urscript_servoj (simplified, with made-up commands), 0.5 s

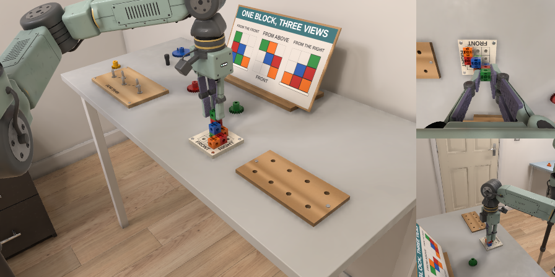R joints -73 99 78 112 77 98 126, 656 120 73, 0 0 -100, -23 97 0, 19. Torso joints 561. Camera 369 -553 475, 30 78 -55, 91 -41 -8
servoj([-1.2682, 1.7251, 1.3595, 1.9554, 1.3489, 1.7026, 2.1925])
rq_move(214)
set_torso([0.561])

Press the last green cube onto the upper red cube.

servoj([-1.2671, 1.7352, 1.3456, 1.9493, 1.3357, 1.7127, 2.1968])
rq_move(182)
